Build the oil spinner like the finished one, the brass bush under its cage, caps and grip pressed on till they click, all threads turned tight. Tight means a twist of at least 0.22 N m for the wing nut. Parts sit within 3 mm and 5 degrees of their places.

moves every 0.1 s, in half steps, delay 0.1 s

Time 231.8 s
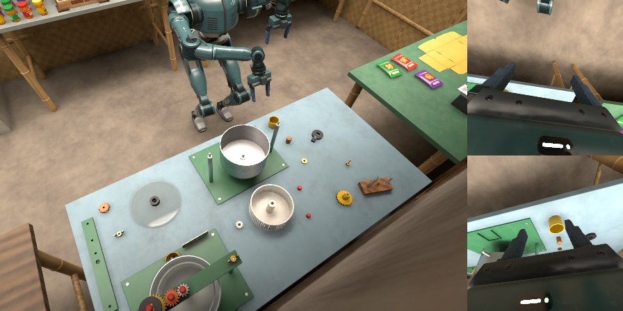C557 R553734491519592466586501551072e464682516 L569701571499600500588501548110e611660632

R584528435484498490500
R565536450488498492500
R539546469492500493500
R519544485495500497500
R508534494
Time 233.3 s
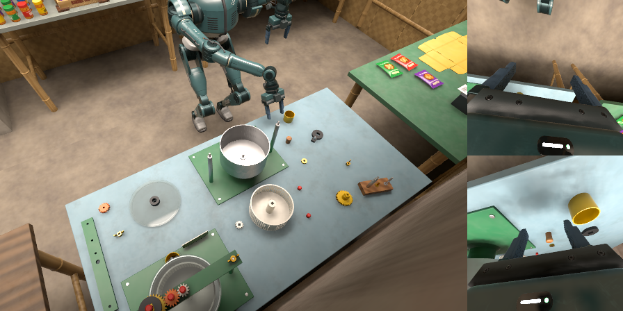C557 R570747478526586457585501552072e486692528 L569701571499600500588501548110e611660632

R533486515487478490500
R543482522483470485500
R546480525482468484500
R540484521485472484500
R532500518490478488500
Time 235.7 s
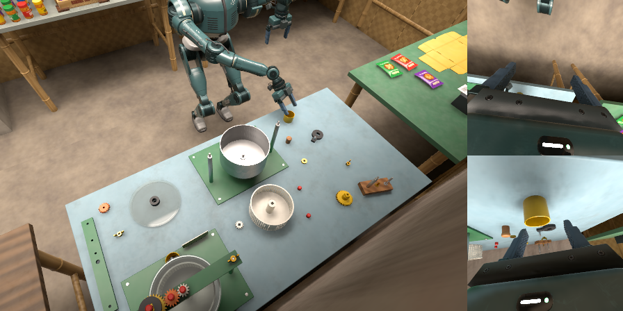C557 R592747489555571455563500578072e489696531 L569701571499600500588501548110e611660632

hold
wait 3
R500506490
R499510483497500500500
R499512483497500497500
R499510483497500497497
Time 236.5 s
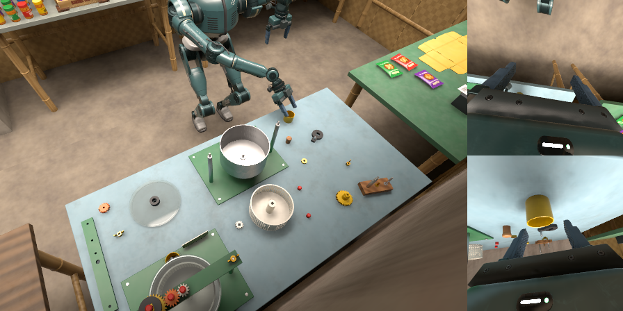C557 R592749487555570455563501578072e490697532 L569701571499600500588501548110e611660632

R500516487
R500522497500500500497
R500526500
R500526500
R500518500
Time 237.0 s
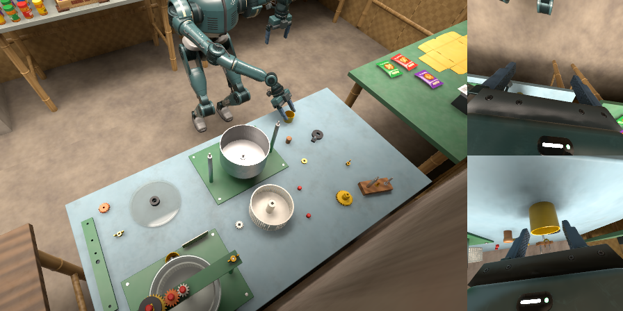C557 R591754485556569454563501578066e491700534 L569701571499600500588501548110e611660632

R500510500
hold
R500500500500500500497
hold
R500500500
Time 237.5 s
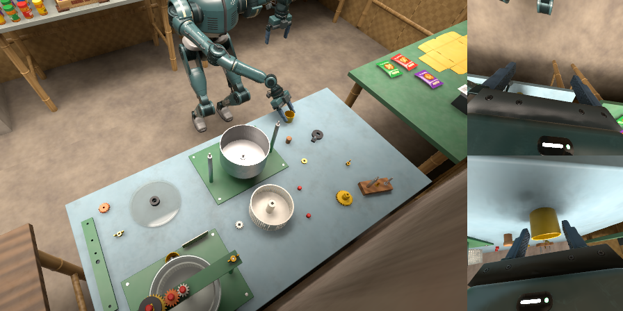C557 R591756485556569454563501578063e492702535 L569701571499600500588501548110e611660632

R500500500500500500497
hold
R500500500500500500497
hold
R500500500500500500497
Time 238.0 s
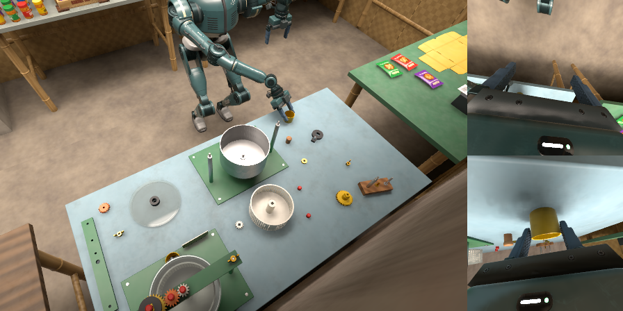C557 R591756484556569454563501578057e491702534 L569701571499600500588501548110e611660632

hold
R500500500500500500497
hold
R500500500500500500497
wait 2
R498478501
R493456498
R463444483500506500500
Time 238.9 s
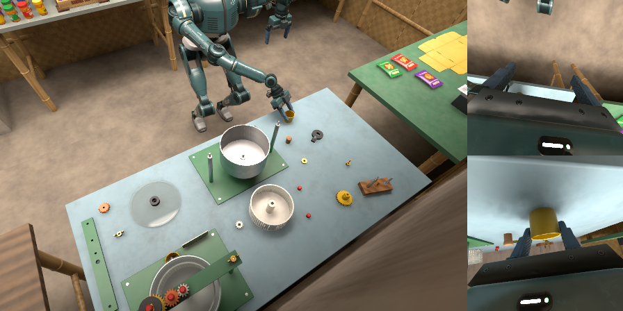C557 R591754485556569454563501578052e491701534 L569701571499600500588501548110e611660632

R431444471500512500500
R403464460500516500500
R386484453500518500500
R379496451501518502500
R377498450501518502500
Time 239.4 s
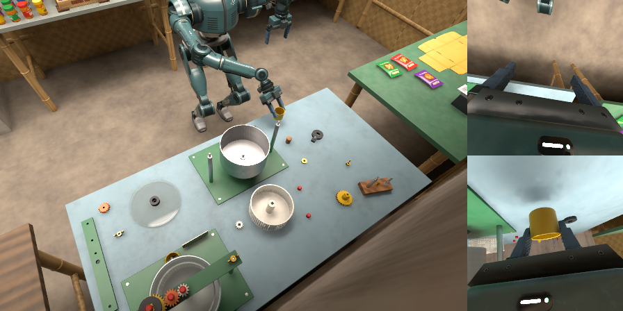C557 R571743477550569448571501570052e471691519 L569701571499600500588501548110e611660633

R380498450500518500500
R380498453500520500500
R380496453500520500500
R383496453500518500500
R384496452501518502500
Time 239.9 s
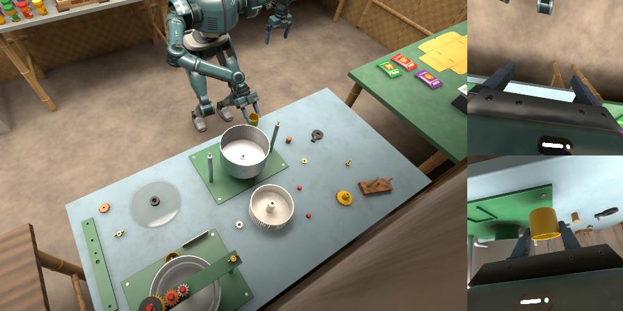C557 R538742463540569440583501556052e443688512 L569701571499600500588501548110e611660633

R384498452501518502500
R390502455500518500500
R403512462500516500500
R433530474500510500500
R462546484500506500500
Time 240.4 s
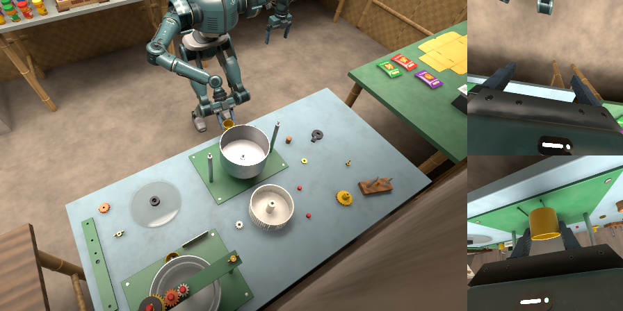C557 R507743451530569434591500542052e422688514 L569701571499600500588501548110e611660633

R484542493
R496530498
R503514500
hold
hold
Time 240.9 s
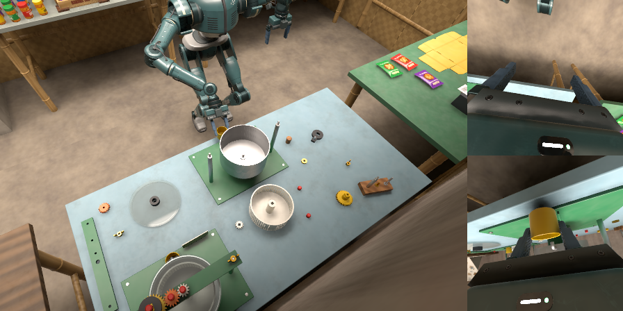C557 R502752449528569434592500540052e420692514 L569701571499600500588501548110e611660632

hold
R500498500
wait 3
R506500488
R512502477
R517502473
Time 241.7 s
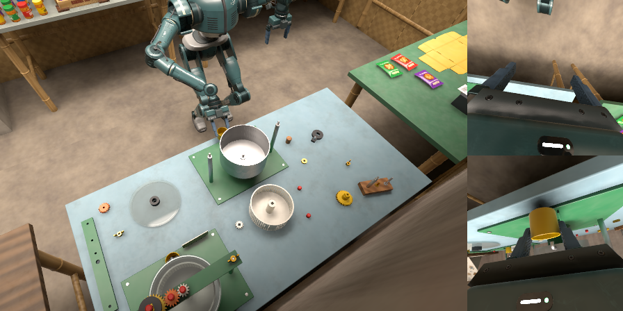C557 R503752447528569434592500540052e421692514 L569701571499600500588501548110e611660632

R516500472
R515500470
R516502472
R514504473
R511508478
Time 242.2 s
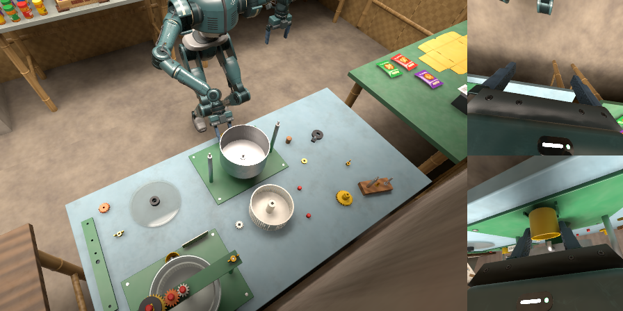C557 R507752440528569434592500540052e428693513 L569701571499600500588501548110e611660632

R507510489
R500512497
hold
R500502500
hold
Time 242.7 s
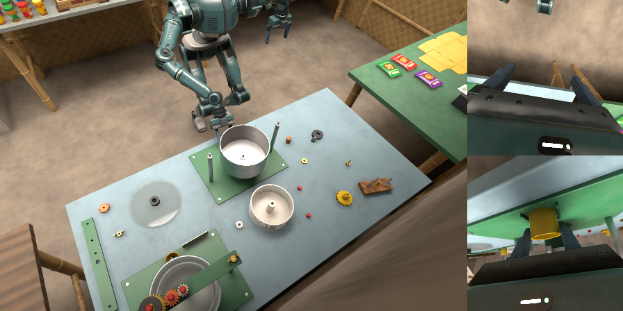C557 R508754437528569434592500540052e432694512 L569701571499600500588501548110e611660632

hold
R500500500500500500513
hold
hold
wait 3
R500480500
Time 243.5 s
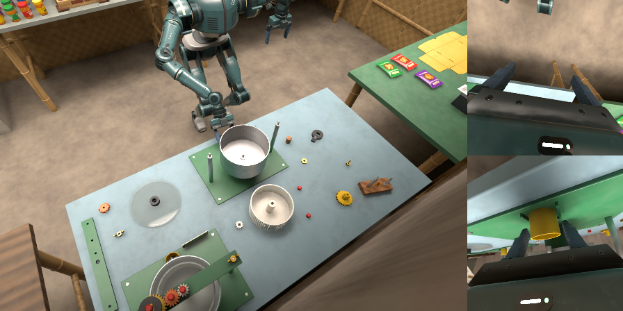C557 R508754437528569434592500540065e432694512 L569701571499600500588501548110e611660632

R498456501
R486432511
R468422524
R440446543
R416482562
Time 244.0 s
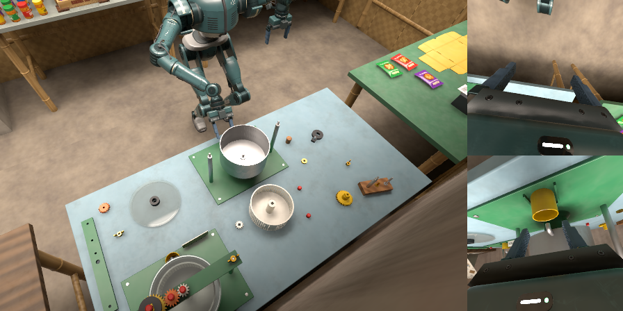C557 R505741440528569434592500540065e425688513 L569701571499600500588501548110e611660632

R404504569
R403510571
R403514571
R403516571
R404516569
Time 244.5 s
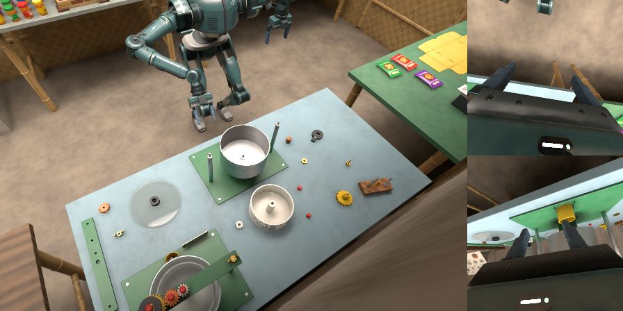C557 R480740458529569433592500540065e396687524 L569701571499600500588501548110e611660632

R401516572
R401516572
R406514568
R410514567
R420512560e448500601 Le501500502
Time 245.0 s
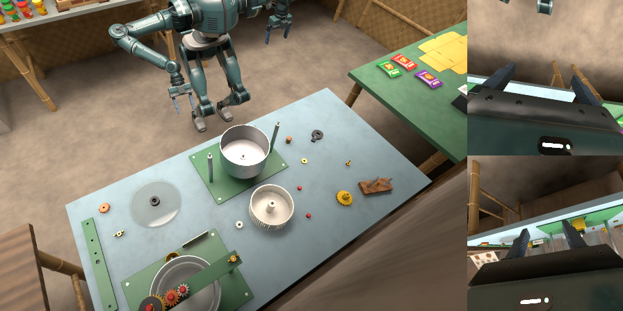C557 R454744478529569434592500540065e373688548 L569701571499600500588501548110e611660632

R440508543
R463506527
R482504512
R495502504
hold
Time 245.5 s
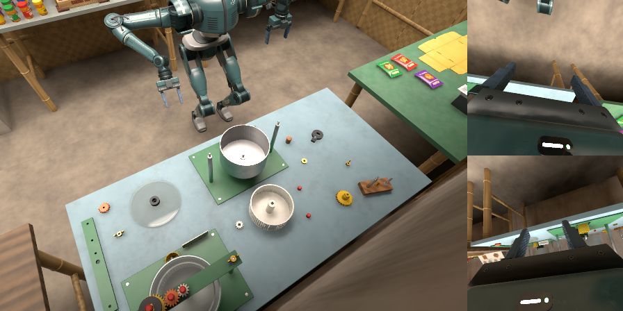C557 R439746489528569434592500540065e364687567 L569701571499600500588501548110e611660632

hold
hold
B504498500
B510495501
B517492501
B524488501
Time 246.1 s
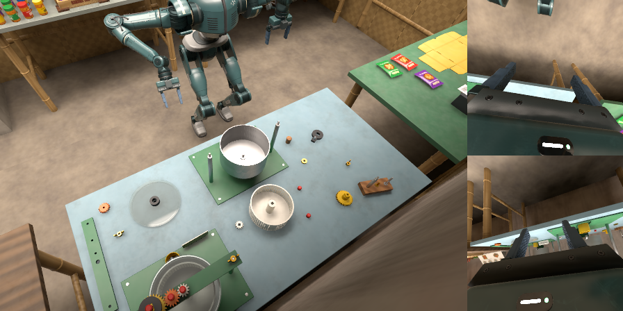C557 R440746487528569434592500540065e364687565 L569701569499600500587501548110e611660630

B531485501
R500502497 B537482502
B542479502
B547477503
B552475503
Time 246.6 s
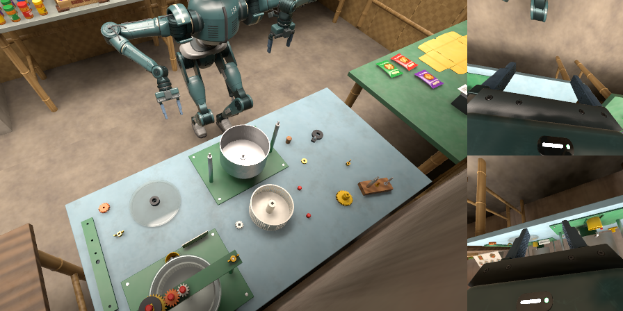C557 R442746466529569434592500540065e366687544 L571701549499600500587501549110e612660611

B556473503
B557471503
B560470503
B562470503
B562470503
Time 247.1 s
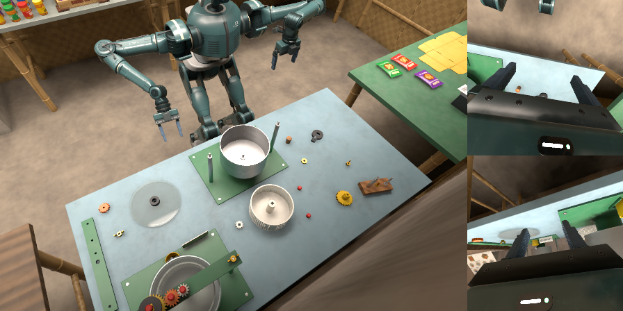C557 R445746431530569434591500541065e369687508 L573701516499600500587501550110e614660578

B562470503
B561470503
B559471503
B556472503
B554474503
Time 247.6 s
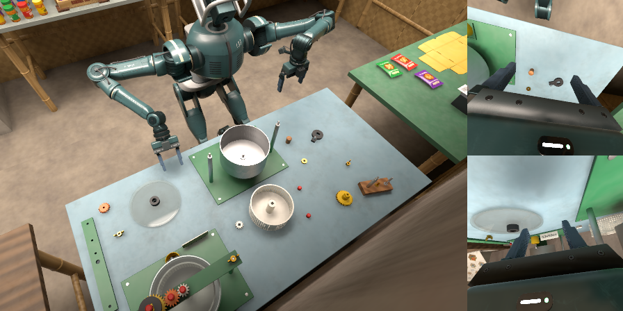C557 R450746392530570435591500542065e372687469 L577701478499600500586501551110e617660542

B550476503
B544478502
B539480502
B534483502
B527487501
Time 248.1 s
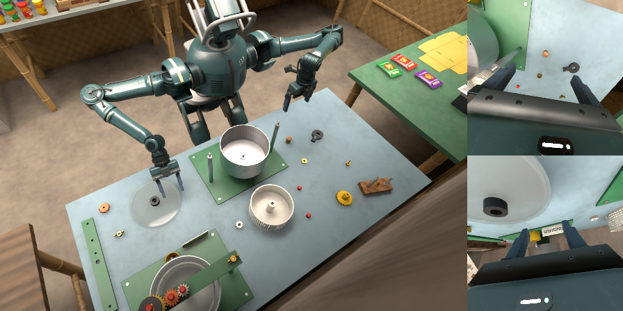C557 R454746362531570435590500543065e375687438 L580701450499600500586501552110e619660513

B521490501
B514493501
B507497501
hold
hold
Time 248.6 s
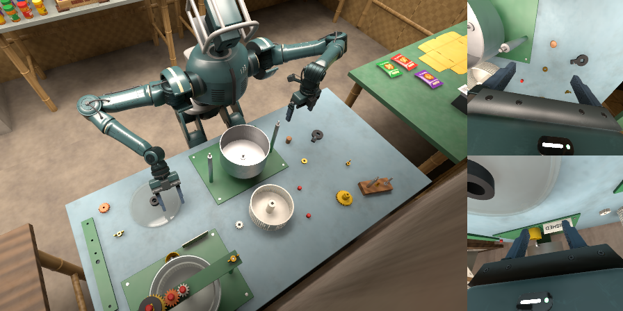C557 R455746351531570435590500544065e377687426 L581701438499600500585501552110e620660502

hold
hold
L508518494500500500494
L514540486500500500481
L526566474
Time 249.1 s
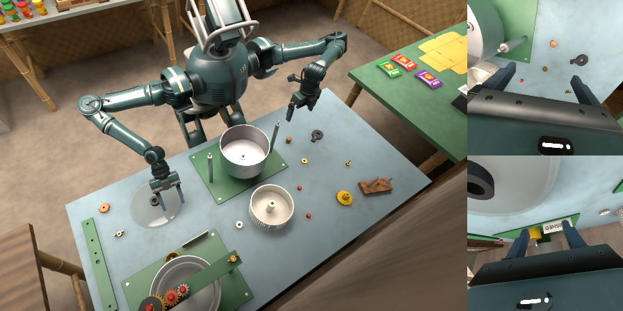C557 R455746351531569435590500544065e377687426 L582703438499600500585501552109e620661502

L533586468500500500476
L538598464e507536484
L541604462500500500479e506536482
L540602463
L540602463499502498481
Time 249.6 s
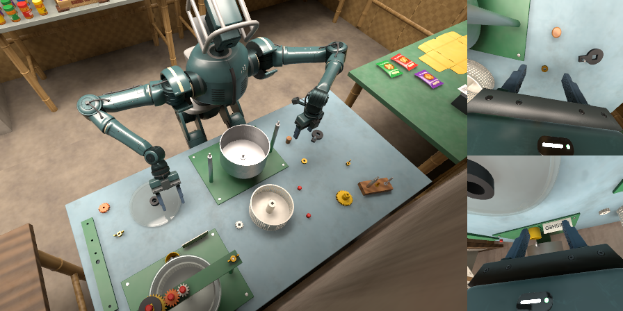C557 R455746351531569435590500544065e377687426 L591726429499600501585501553067e622670498

L537596463
L532588467499500498492
L524576476
L514560486
L508542494
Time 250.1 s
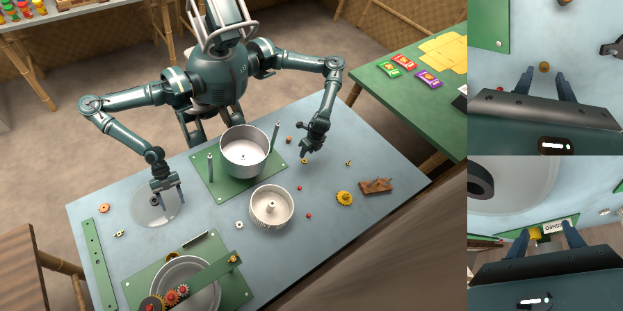C557 R455746351531570435590500544065e377687426 L600752420500600500585500552045e622682490

L502526499498500501500e499506496
L500514500
hold
hold
hold
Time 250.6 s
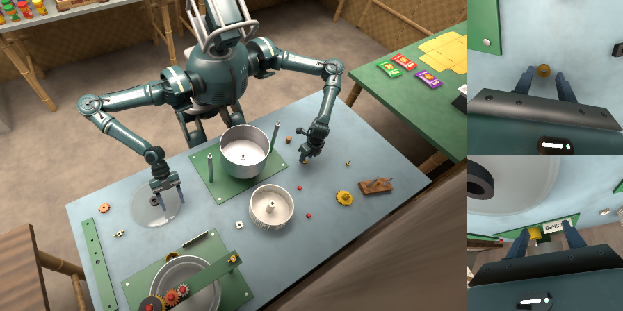C557 R455746351531569435590500544065e377687426 L601759419499600500585501552045e622684489

hold
L499508496
L499516493502500499492
L499518496
L499514498
L500510500
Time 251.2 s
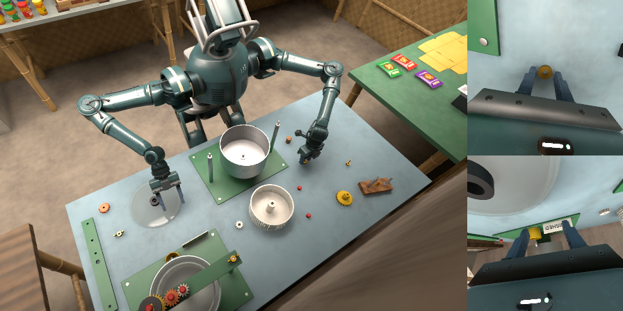C557 R455746351531569435590500544065e377687426 L601762418500600500585500552037e621685488

L500508500
L500504500
hold
L500500500500500500464
hold
hold
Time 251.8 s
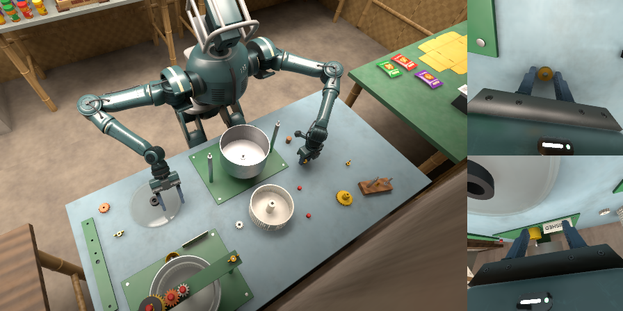C557 R455746351531569435590500544065e377687426 L601763418500600500585500552033e621686487

hold
hold
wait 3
L500480500
L500454500
L500422500
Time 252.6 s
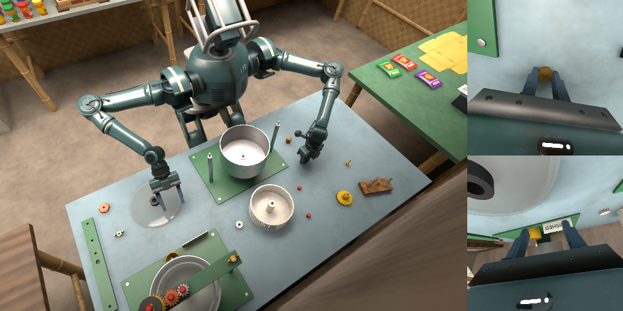C557 R455746351531570435590500544065e377687426 L601762418500600500585500552027e621685488

L500398500
L500384500e498448514
L498380501500500500500e495444509
L489380499
L473388496500498500500
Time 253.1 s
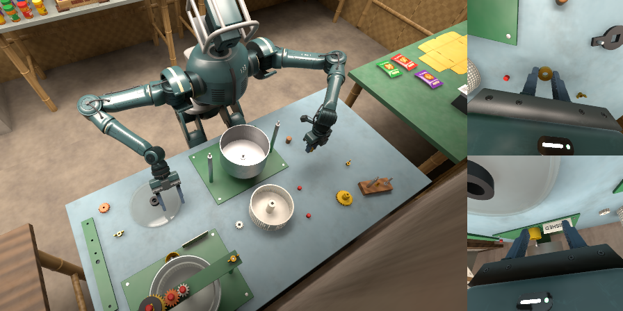C557 R455746351531570435590500544065e377687426 L601734419500600500585500552027e621673491

L441410491500494500500
L409440489500492500500
L388470485500492500500e471468449
L382492484501492502500e466472442
L379500484500490503500e463480438
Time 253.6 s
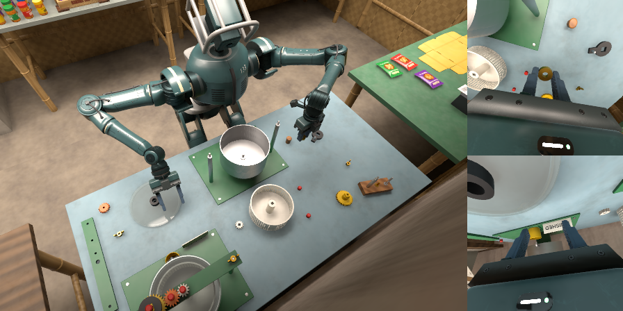C557 R455746351531569435590500544065e377687426 L582713416500600500583500556027e616663484

L379500484498490501500e456480435
L378500485498490501500e448480432
L378502482498490501500e439480431
L385506485501492502500e437486435
L392512487501492502500e436492439
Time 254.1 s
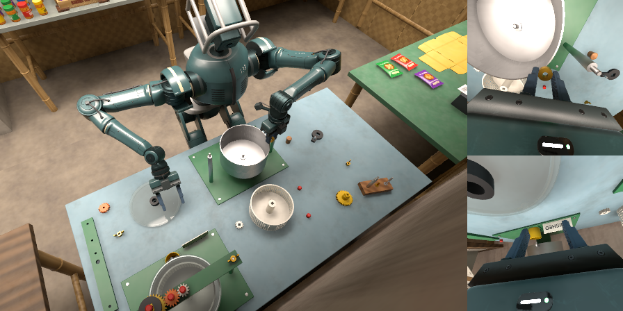C557 R455746351531569435590500544065e377687426 L548713413500600500577500564027e602656465

L412530489498492501500e444502450
L431548491498494501500
L457558494
L478558498
L492552499
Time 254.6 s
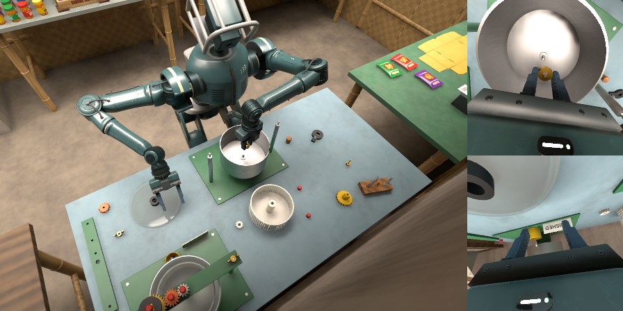C557 R455746351531570435590500544065e377687426 L526723410500600500573500569027e588658452

L497542500
L498530501
L500520500
hold
L500502500
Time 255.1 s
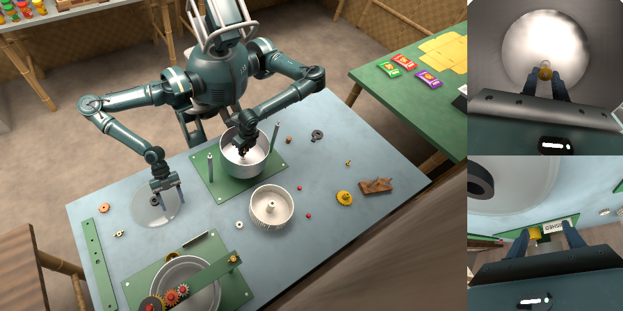C557 R455746351531569435590500544065e377687426 L525733410500600500573500569027e587663449

hold
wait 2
L500502500
L502506499
L503510500
L501510502502500499500
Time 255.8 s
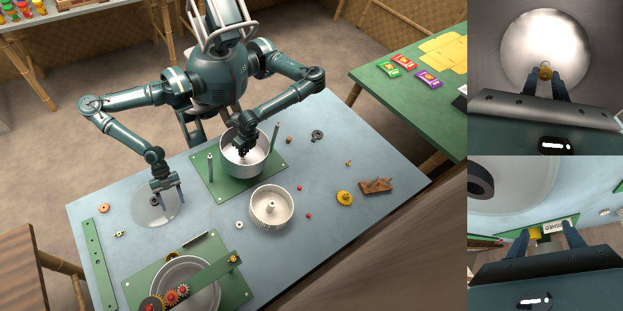C557 R455746351531569435590500544065e377687426 L525735410500600500573500569027e587664449

L500510500
L500512500
L500512500
L500512500
L500510500
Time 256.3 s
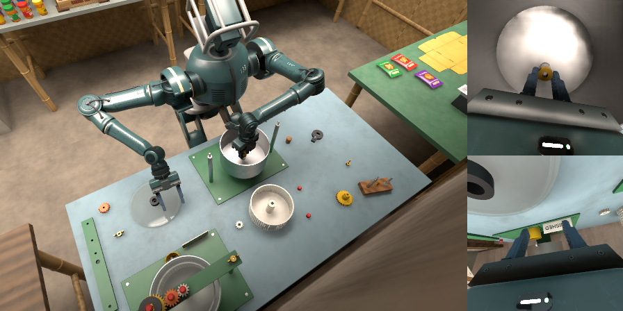C557 R455746351531569435590500544065e377687426 L525738410500600501573499569027e587665448

L500510500
L500510500
L500512500
L500512500
L500510500
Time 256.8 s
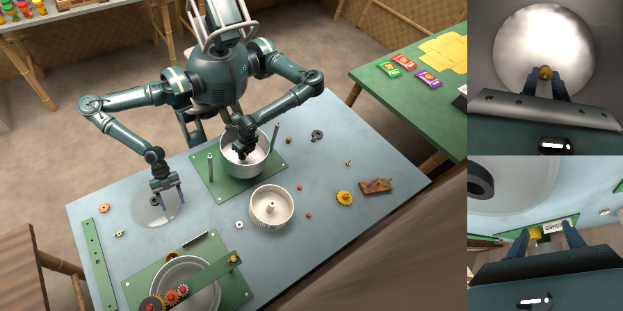C557 R455746351531569435590500544065e377687426 L525741410500600501573499569027e587667448

L500510500
L500508500
hold
hold
L500500500
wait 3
L500500500500500500512
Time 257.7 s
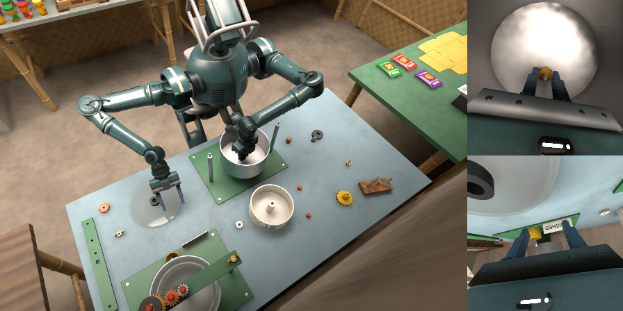C557 R455746351531569435590500544065e377687426 L525742410500600501573499569027e587668447

hold
hold
hold
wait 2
R517498496504500502500 L500480500
R540496489507500502497 L500456500
